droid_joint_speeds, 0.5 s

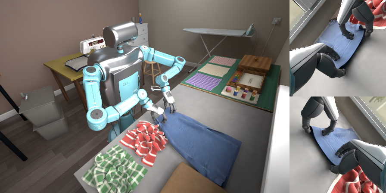R joints 80 36 -89 125 31 -78 73, 466 -62 798, 2 1 -100, 94 35 2, 42, tips 15 21 124, 21 77 125, 4 78 125. L joints 81 36 -90 126 31 -78 74, 465 66 798, 2 -1 -100, -94 33 -2, 43, tips 16 -20 124, 21 -77 125, 4 -79 125. Torso joints 203. Base. Camera 859 -586 1461, -56 59 -58, 76 65 -7

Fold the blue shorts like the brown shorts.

[0.00, -0.01, 0.00, -0.03, 0.01, 0.02, -0.01, 0.63, 0.000, 0.002, 0.001, 0.000, -0.002, 0.001, 0.000, -0.011, 0.001, 0.00, -0.01, 0.00, -0.02, 0.01, 0.01, -0.01, 0.62, 0.000, -0.004, 0.000, 0.001, 0.007, 0.001, 0.000, 0.007, 0.000, 0.000, 0.000, 0.000, 0.000]
